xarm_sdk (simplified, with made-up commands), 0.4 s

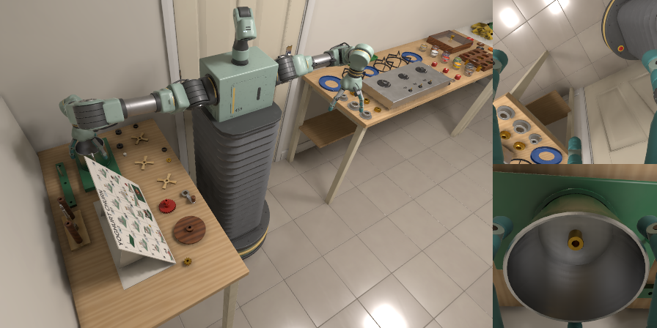R -178 -622 97, 0 0 -100, 88 -47 0, 138, tips 0 -77 147, 67 39 147, -67 38 147. L 241 441 286, 1 0 -100, 0 -100 0, 142, tips 0 82 147, 71 -41 147, -71 -41 147. Base. Camera 974 -607 1113, -55 40 -73, 52 85 7
right.set_servo_cartesian([-178.4, -622.3, 96.8, -180.0, -0.1, 61.9])
right.set_gripper_position(826)
right.move_thumb(0.0, -76.9, 146.8)
right.move_index(67.2, 38.6, 146.8)
right.move_middle(-66.5, 38.5, 146.8)
left.set_servo_cartesian([240.7, 440.7, 286.4, 179.9, -0.3, 0.2])
left.set_gripper_position(850)
left.move_thumb(0.0, 82.0, 146.6)
left.move_index(71.1, -41.1, 146.5)
left.move_middle(-71.1, -41.1, 146.5)
base.move(0.0, 0.0, 0.0)

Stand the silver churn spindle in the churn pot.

right.set_servo_cartesian([-178.4, -622.6, 129.2, -180.0, -0.1, 61.9])
right.set_gripper_position(825)
right.move_thumb(0.0, -76.8, 146.8)
right.move_index(67.1, 38.5, 146.8)
right.move_middle(-66.8, 38.9, 146.9)
left.set_servo_cartesian([240.7, 440.4, 286.6, 179.8, -0.3, 0.2])
base.move(0.2, -0.1, 0.0)
